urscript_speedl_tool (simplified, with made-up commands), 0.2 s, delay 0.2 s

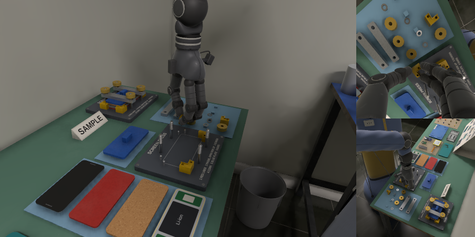R 27 301 557, 0 100 1, 53 1 -85, 18, tips 0 -20 176, 15 20 178, -15 20 178. Camera 1157, 2 50 87, 100 -4 0

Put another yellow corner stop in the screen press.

speedl(in_tool([-0.023, 0.031, 0.002, -0.02, -0.03, 0.07]), a=5)
rq_move(249)
set_thumb([0.000, -0.007, 0.002])
set_index([0.000, 0.005, 0.000])
set_middle([0.000, 0.000, 0.000])
